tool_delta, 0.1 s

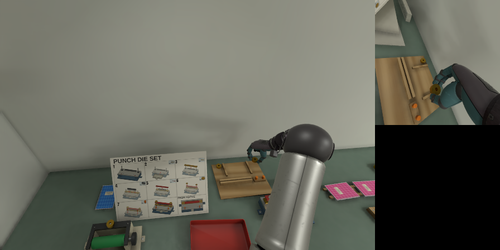R 344 696 619, 1 100 1, -72 0 69, 22, tips 15 26 124, 24 63 126, 6 63 125, -11 43 56, -22 42 50. Base. Camera 846, 0 61 79, 100 0 0

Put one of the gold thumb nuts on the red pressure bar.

R535454500500502461485t502519495i498489496m500491496r500500500l501499501
